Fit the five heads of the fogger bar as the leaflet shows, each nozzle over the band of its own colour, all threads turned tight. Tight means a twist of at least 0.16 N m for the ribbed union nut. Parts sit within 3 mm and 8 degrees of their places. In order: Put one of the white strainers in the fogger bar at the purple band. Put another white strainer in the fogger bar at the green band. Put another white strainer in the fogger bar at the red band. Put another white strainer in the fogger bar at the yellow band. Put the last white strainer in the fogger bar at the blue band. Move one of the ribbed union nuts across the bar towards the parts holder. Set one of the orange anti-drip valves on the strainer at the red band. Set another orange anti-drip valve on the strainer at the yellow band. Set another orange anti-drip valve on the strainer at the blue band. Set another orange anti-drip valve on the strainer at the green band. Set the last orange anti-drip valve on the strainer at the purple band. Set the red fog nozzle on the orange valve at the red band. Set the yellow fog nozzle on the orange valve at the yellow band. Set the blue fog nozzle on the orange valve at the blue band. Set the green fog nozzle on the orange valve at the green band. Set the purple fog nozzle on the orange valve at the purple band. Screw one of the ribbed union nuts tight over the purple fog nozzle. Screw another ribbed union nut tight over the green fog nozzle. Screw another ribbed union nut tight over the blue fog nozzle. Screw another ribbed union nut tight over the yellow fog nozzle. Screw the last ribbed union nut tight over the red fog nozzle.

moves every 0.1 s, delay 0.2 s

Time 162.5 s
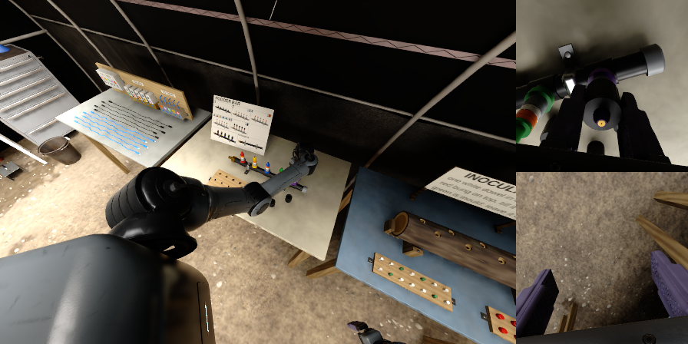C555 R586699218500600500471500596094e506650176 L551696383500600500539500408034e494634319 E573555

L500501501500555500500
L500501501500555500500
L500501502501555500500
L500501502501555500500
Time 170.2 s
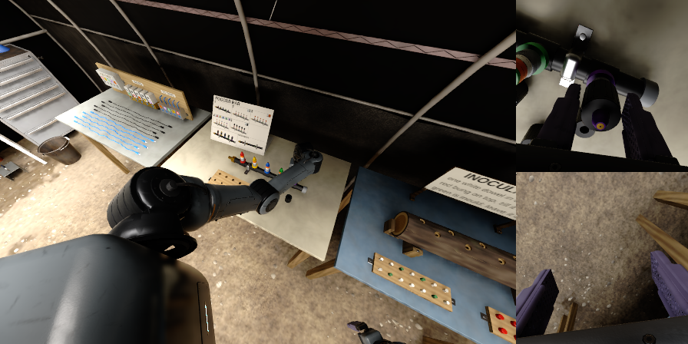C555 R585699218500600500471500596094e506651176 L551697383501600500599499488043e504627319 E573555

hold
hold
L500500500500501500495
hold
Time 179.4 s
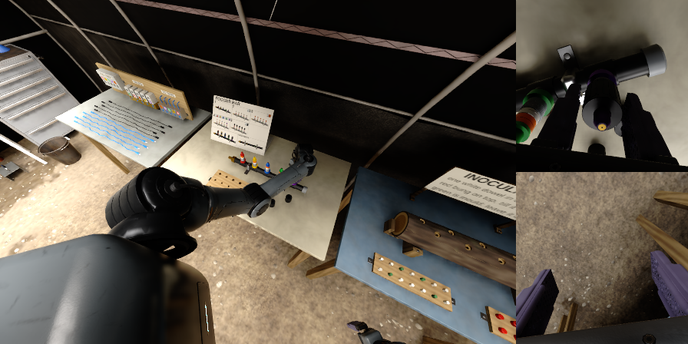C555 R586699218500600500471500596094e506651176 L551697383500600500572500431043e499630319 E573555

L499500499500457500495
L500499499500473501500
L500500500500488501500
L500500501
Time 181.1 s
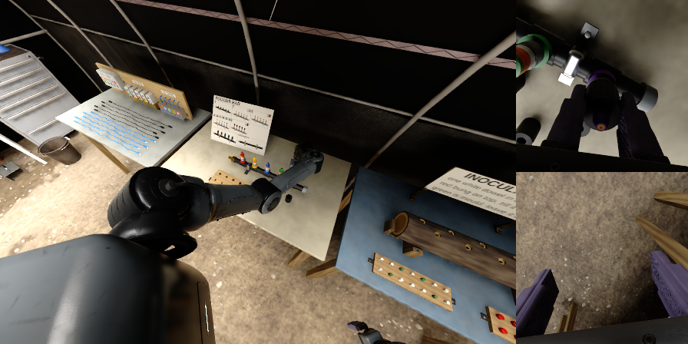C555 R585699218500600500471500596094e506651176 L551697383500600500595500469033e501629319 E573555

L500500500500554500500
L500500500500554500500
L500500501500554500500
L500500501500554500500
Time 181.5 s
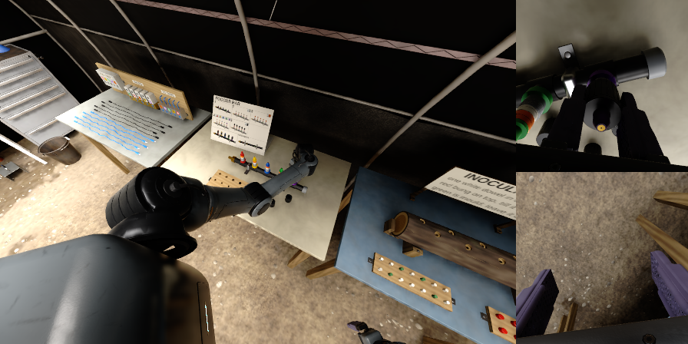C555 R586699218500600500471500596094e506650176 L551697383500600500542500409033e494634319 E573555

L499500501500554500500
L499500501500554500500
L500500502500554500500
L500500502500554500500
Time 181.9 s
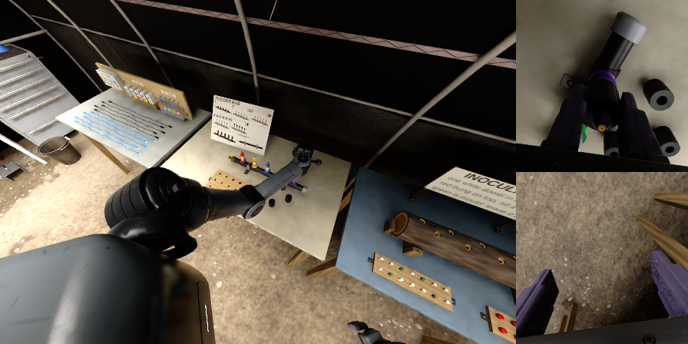C555 R586699218500600500471500596094e506650176 L551697383500600500461500408033e490637318 E573555

L500500502500554500500
L500500502500554500500
L500500503500554500500
L500500503500554500500
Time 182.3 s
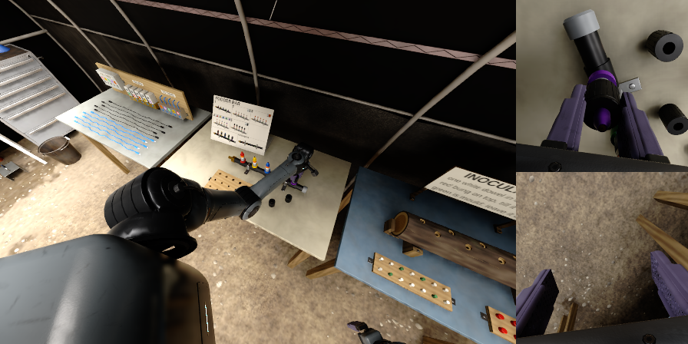C555 R586699218500600500471500596094e506650176 L551697383500600500406500467033e487638319 E573555

L501500503501554500500
L501500503501554500500e499494512
L501500503500554500500
L501500503500554500500
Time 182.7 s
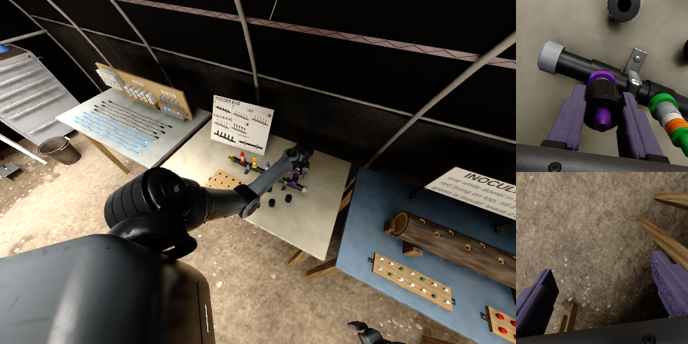C555 R585699218500600500471500596094e506650176 L550697383500600500412500548033e486637322 E573555

L502500502501554500500
L502500502501554499500
L502500502500554499500
L502500502500554500500
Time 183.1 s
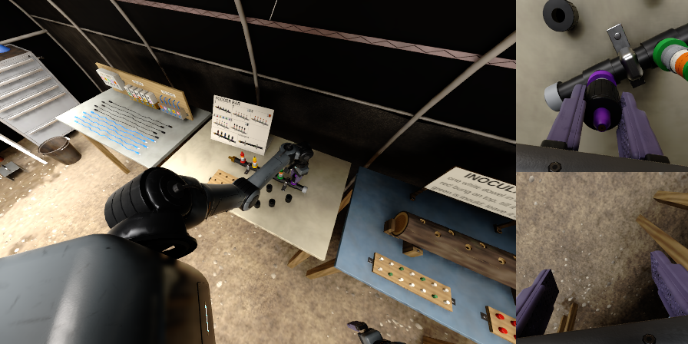C555 R585699218500600500471500596094e506650176 L550698383499600500477500597033e487633328 E573555

L502500501500553499500
L502500501500554499500
L502500501500554499500
L502500500500554499500
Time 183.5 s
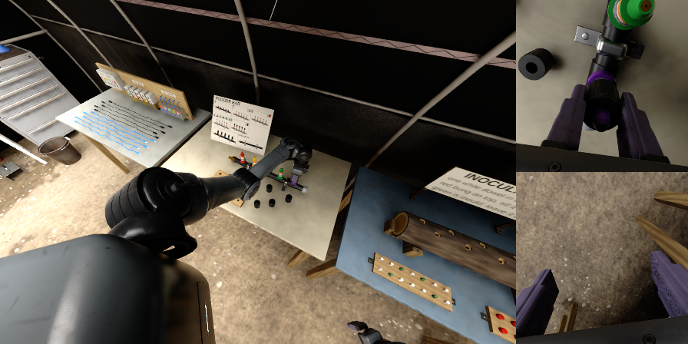C555 R586699218500600500471500596094e506650176 L550698383499600500556500583033e487627336 E573555

L502500500500554500500
L502500500500554500500
L501500500500552500500
L501500500500543500500
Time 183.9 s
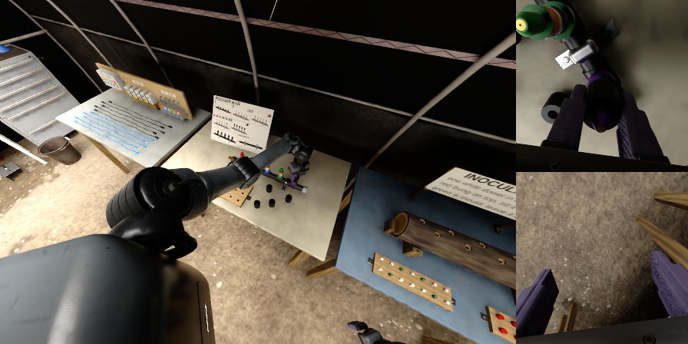C555 R586699218500600500471500596094e506650176 L551698383500600500599500514033e487621342 E573555

L501500500500535500500
L500500500500531500500
L500500499499529500514
L500500500500517500500
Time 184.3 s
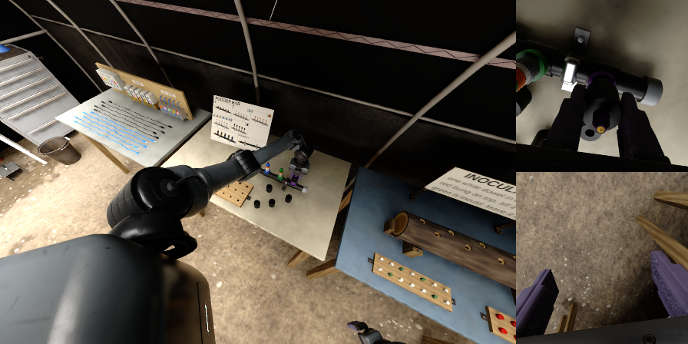C555 R586699218500600500471500596094e506651176 L551698384500600500589500454035e487617345 E573555

L500500500500504500500
hold
hold
hold
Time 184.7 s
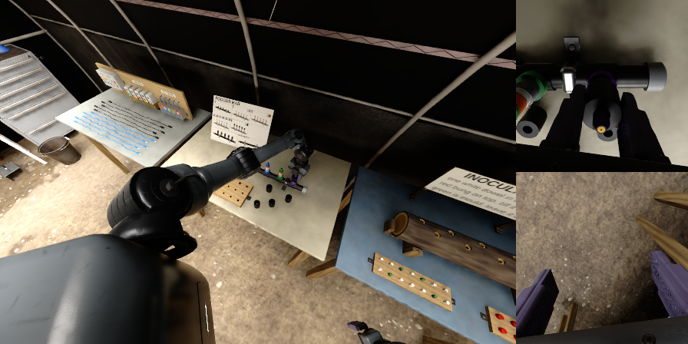C555 R586699218500600500471500596094e506651176 L551698383500600500578500438040e487617345 E573555

hold
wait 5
L500498500500478500500e501499501
L500497500500456500500
L500496501500450500500
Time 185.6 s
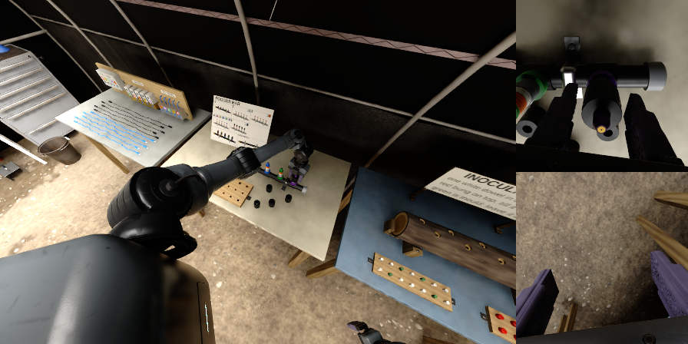C555 R586699218500600500471500596094e506651176 L551698383500600500581500442048e487616346 E573555

L500497500500449501500
L500497499500449501500e501510491
L500497499500449500500
L499498499500449500500
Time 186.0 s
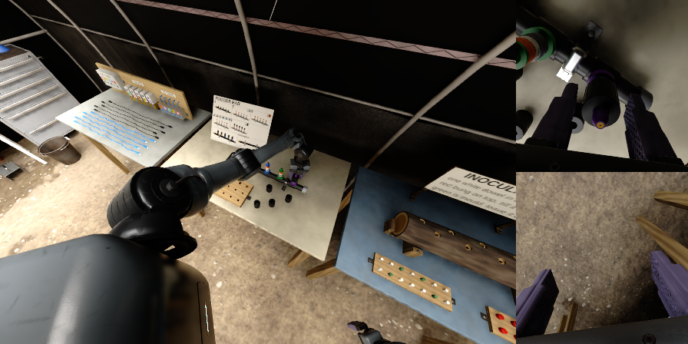C555 R586699218500600500471500596094e506651176 L551696384500600500599500515048e488619343 E573555

L500495500500449500500
L500487499500450500500
L500479499500451500500e510514478
L499477496500451500500e515520464
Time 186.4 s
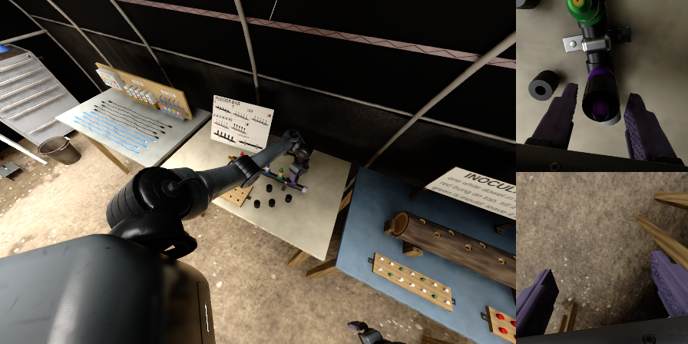C555 R586699218500600500471500596094e506650176 L551693383500600500559500581048e488623339 E573555

L496481490500450501500
L494489487500449501500e511516466
L493497486500449501500e499520467
L492506483500449501500
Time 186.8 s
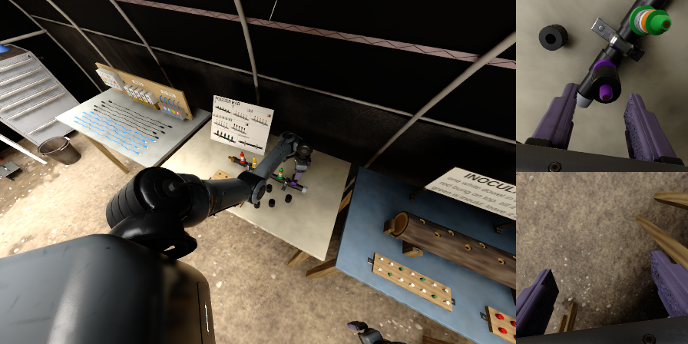C555 R586699218500600500471500596094e506651176 L550684381500600500486500599048e494631323 E573555

L492514479500449500500
L493520479500450500500
L493523481501450500500
L493525483501450500500
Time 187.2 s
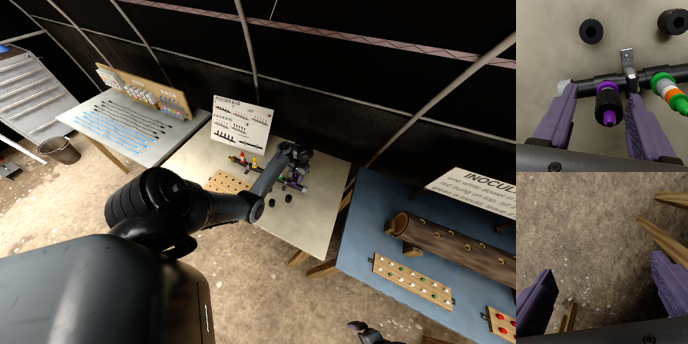C555 R586699218500600500471500596094e506650176 L546688373500600500420500559048e487641311 E573555

L493526484500449500500
L495525486500449500500
L496523489500450500500
L497519493500450500500
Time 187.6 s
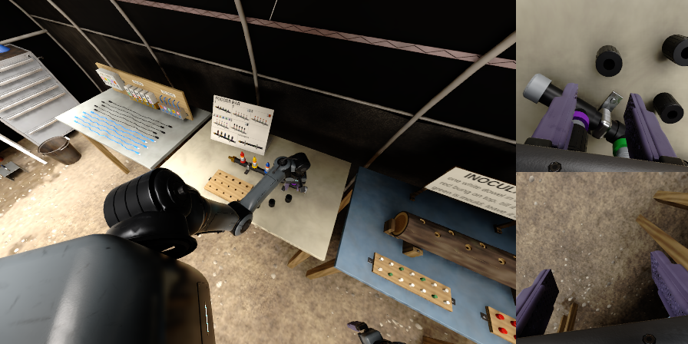C555 R586699218500600500471500596094e506650176 L543699365499600500401499485048e477647305 E573555

L498514496501452500500
L500508498501469500500
L500503499500489500500
hold
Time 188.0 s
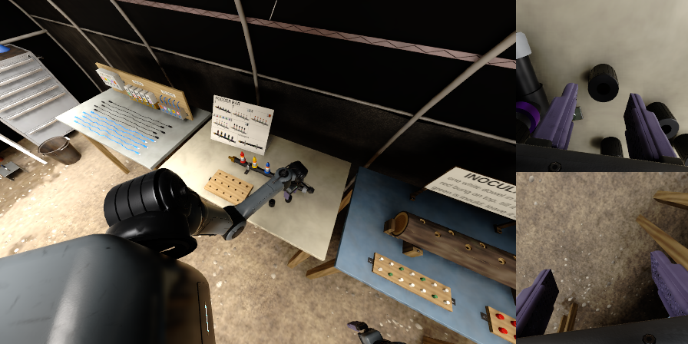C555 R586699218500600500471500596094e506650176 L542707362499600500436500423048e474648303 E573555

hold
L500506500
L500513500
L500517500500500499500
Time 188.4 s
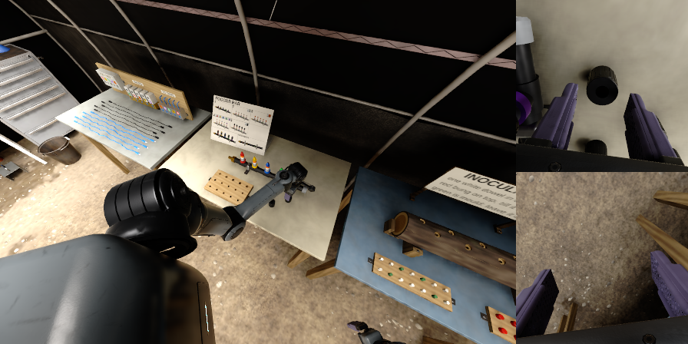C555 R586699218500600500471500596094e506650176 L542708362499600500439500421048e474648303 E573555

L500519500
L500516500
L500510500500500500495
L500504501
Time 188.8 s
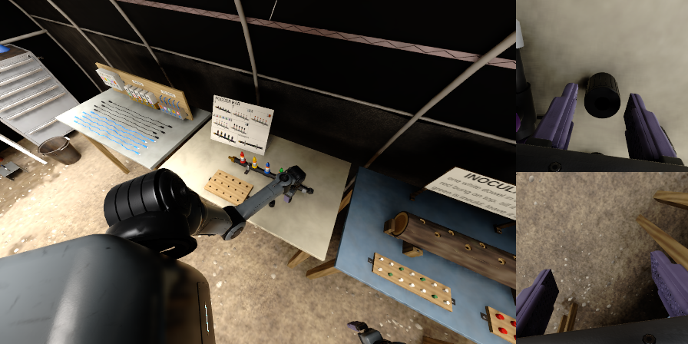C555 R586699218500600500471500596094e506651176 L542716362500600500439500421048e474648304 E573555

hold
hold
hold
L499501499500500500495
